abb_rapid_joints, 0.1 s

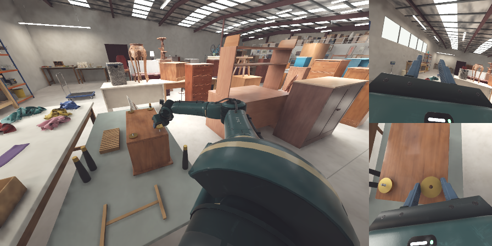R joints 87 79 -95 81 70 -46 34, 554 -589 300, 60 -24 -76, -38 -92 -1, 51. L joints 75 68 -53 128 -9 -50 84, 521 260 686, 89 -9 46, -10 -100 0, 42. Torso joints 389. Base. Head -60 29. Camera 75 -79 684, 44 -76 -48, -87 -50 0
T_ROB_R: MoveAbsJ [87.3,78.6,-95.2,80.6,69.5,-46.1,34.3], vmax, fine, tool0;
T_ROB_R: g_MoveTo 50.6;
T_ROB_L: MoveAbsJ [74.6,67.9,-53.5,128.0,-8.9,-49.7,84.4], vmax, fine, tool0;
T_ROB_L: g_MoveTo 41.9;
Set_torso [389.0];
Set_base [0.0,0.0,0.0];
Set_head [-60.0,28.6];

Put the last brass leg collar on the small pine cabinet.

T_ROB_R: MoveAbsJ [87.1,78.7,-95.2,80.9,69.2,-46.0,34.7], vmax, fine, tool0;
T_ROB_R: g_MoveTo 41.4;
T_ROB_L: MoveAbsJ [74.6,67.9,-53.5,128.0,-8.9,-49.7,84.5], vmax, fine, tool0;
Set_base [0.2,0.1,0.0];
Set_head [-59.8,28.6];
